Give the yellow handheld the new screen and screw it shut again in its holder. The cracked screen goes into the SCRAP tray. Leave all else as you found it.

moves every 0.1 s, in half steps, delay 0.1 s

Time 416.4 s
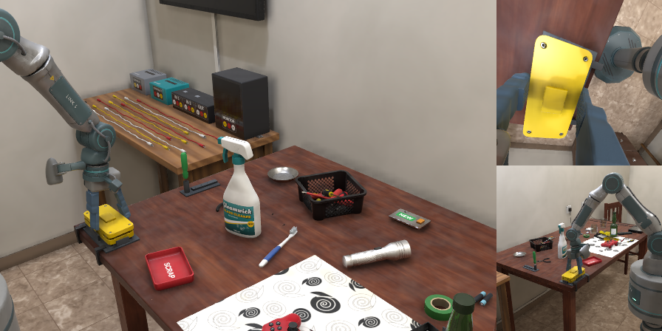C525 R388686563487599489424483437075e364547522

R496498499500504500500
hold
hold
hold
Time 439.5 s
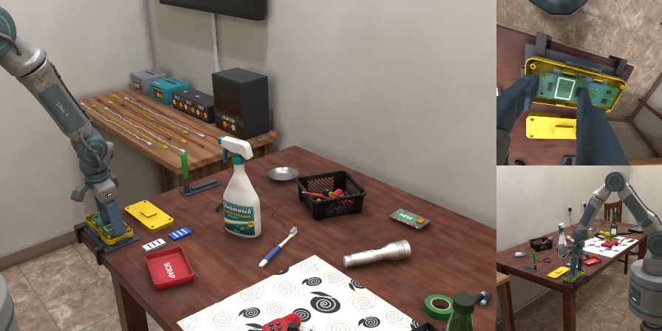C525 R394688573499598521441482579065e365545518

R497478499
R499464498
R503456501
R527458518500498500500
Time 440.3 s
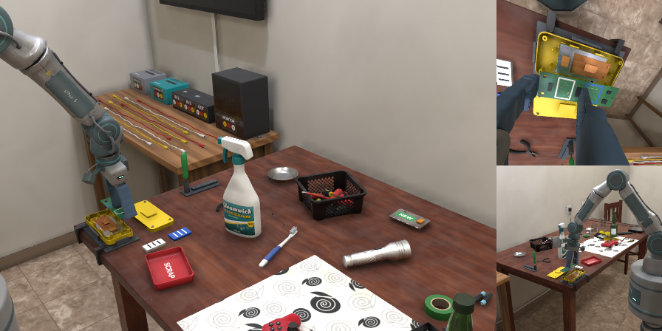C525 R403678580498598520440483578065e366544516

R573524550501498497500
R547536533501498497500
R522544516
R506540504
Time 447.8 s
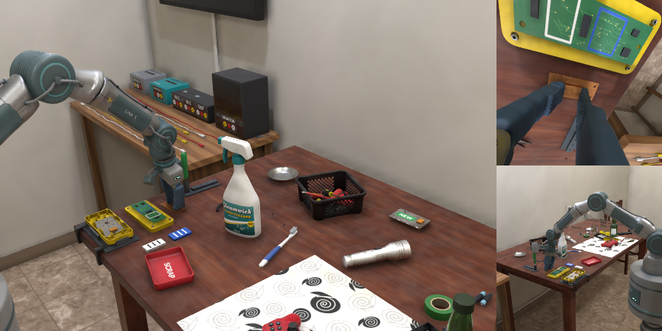C525 R433694608501597524439482577025e384574535

R497500499500500500510
R497498499500500500506
hold
R497500497
hold
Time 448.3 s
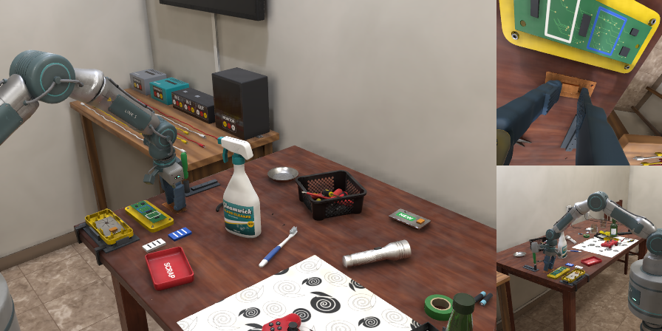C525 R433694609501597523439482577031e384574535

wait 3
R497476497500498500500
R494454496501492502483
R482446485503468503500
R469462468504438505500
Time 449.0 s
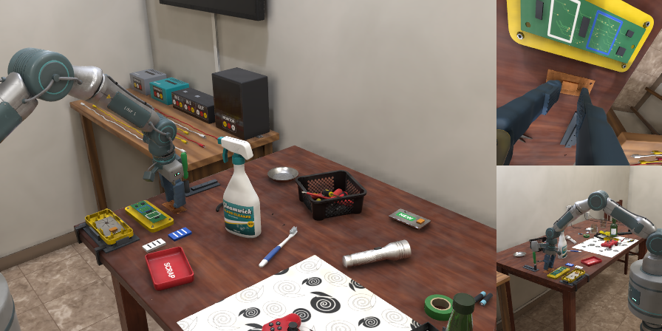C525 R433690609501597524437482576032e383571534

R461478458504420505500
R460486456502416506500
R460488454501414508500
R460488454501414508500
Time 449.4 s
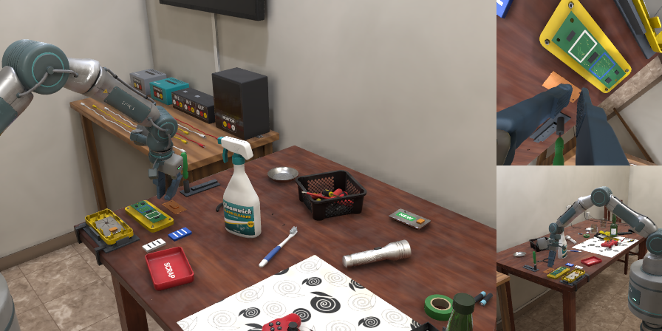C525 R426685601487597522410479537014e384567529

R462490454498414507500
R459490452498414507500
R461490452496414508500
R463490451496414508500
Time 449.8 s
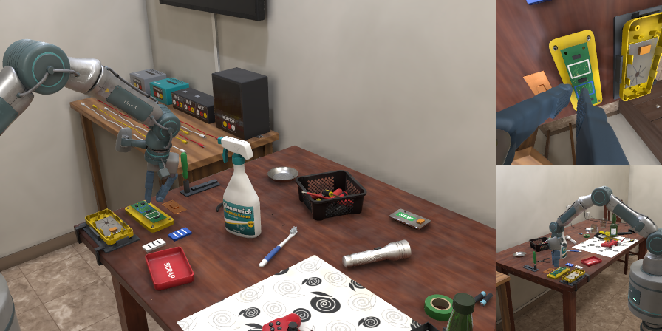C525 R419683592472596509405475479014e384567529

R465488451494414506500
R465488451493414504500
R465488451492414502500
R467490450492414502500
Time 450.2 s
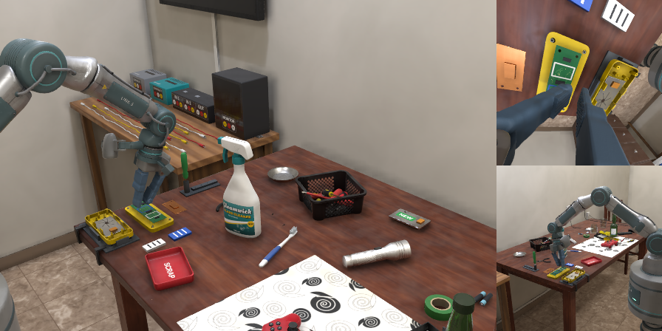C525 R412682583469594488435470430014e381566530

R469490451492414502500
R470488453492416501500
R468488454494416500500
R470488455493414498500
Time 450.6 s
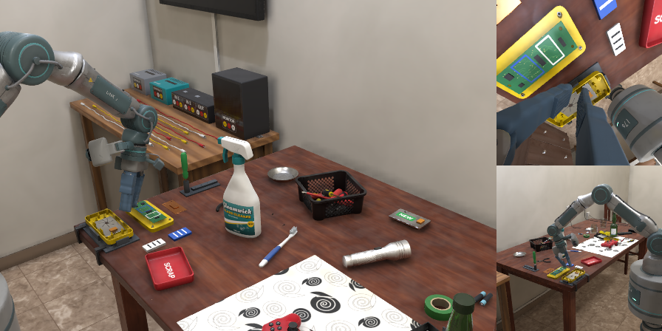C525 R406680573481593468486466407014e374562532

R472488454493414498500
R474492458492418496500
R479510467495436497500
R484528478497456497500
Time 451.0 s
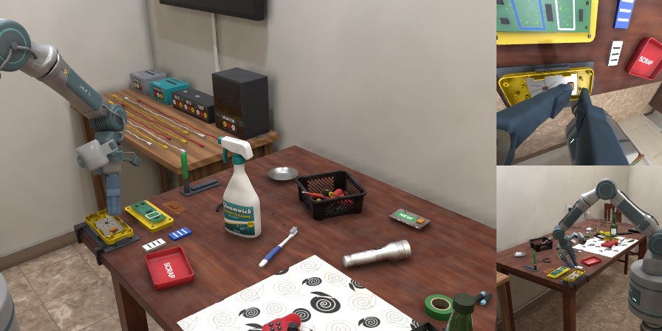C525 R400678565505592460540462417014e363554530

R492524488497478499500
hold
hold
hold
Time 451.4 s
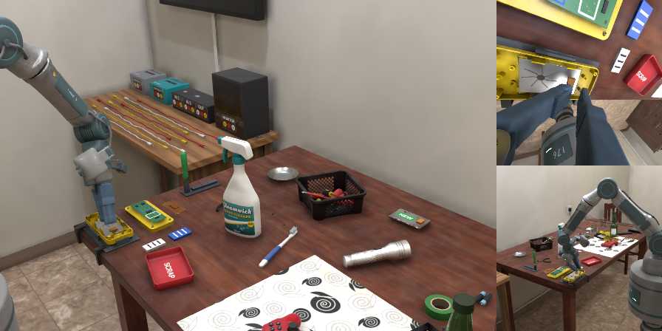C525 R398683562514591460556460427014e361553531

R497498499
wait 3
R499514498
R499532498
R499534498
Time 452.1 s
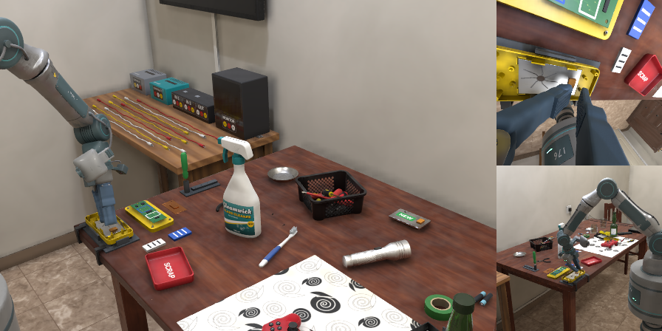C525 R398685562514591460555459427014e361554532

R498524501502500499500
R497514499
R497512499
R499510496
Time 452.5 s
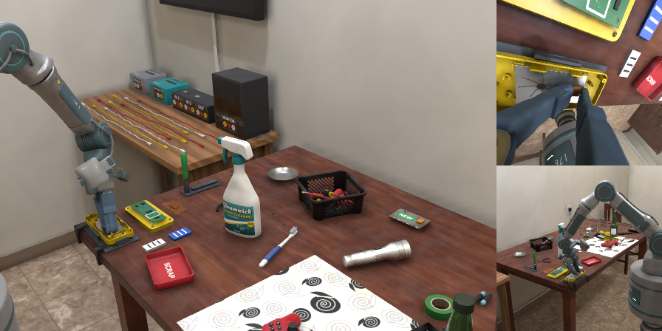C525 R398689562514591461555460427013e362557534

hold
hold
R501508496497500499496
hold
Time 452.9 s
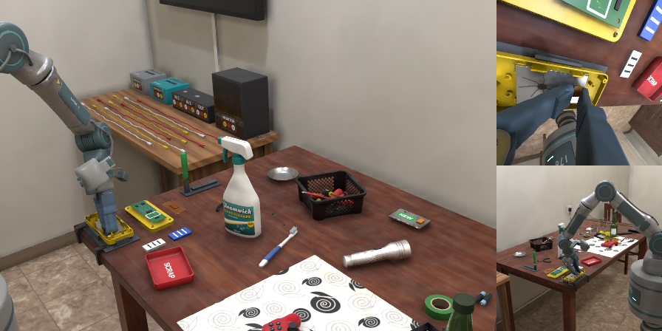C525 R398690562514591462555461426012e362557534

hold
hold
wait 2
R499496496
R499482496
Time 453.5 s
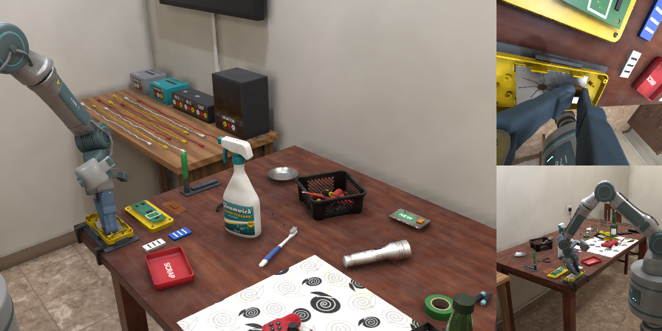C525 R398690562515591461555460427010e362557535

R501460496
R505444490500502500500
R528450463500506500500
R557468435501512502500
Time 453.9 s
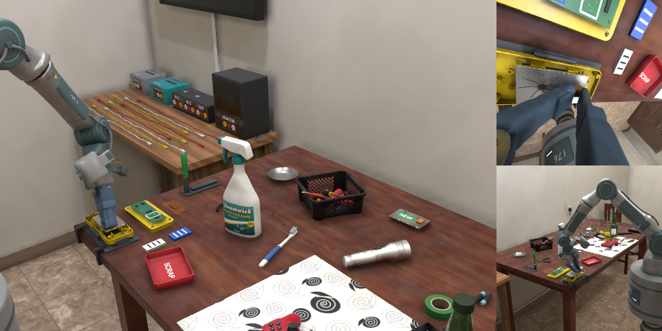C525 R399684562514591461555460427010e361553531

R578484416501516502500
R580494411500516500500
R579498409499514498500
R579498409497514499500
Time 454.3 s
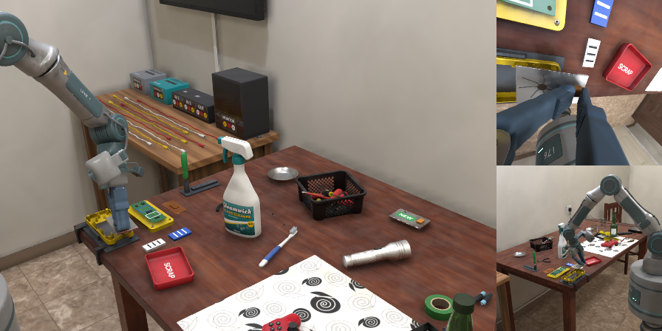C525 R412680547509591460548461421010e369550522

R582498410497516499500
R582498410499516498500
R582498410499514498500
R577500414499514498500
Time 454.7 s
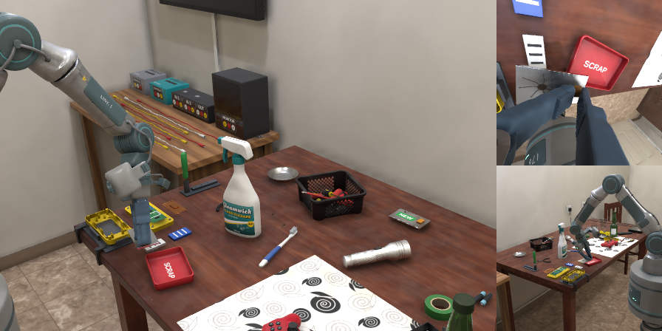C525 R427680531505591459540460418010e379550513

R562514431499512498500
R543524450499508498500
R522520476
R508506491
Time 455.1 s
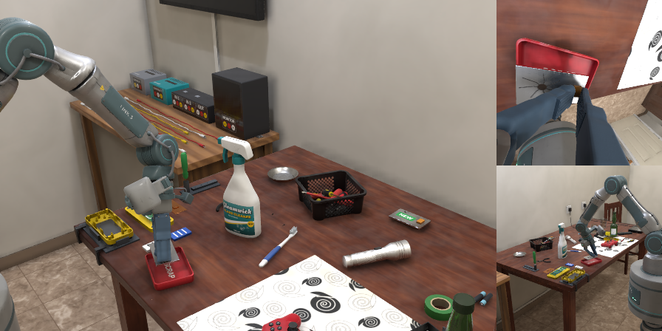C525 R442683514501591459532460414010e388553506

hold
hold
hold
hold
hold
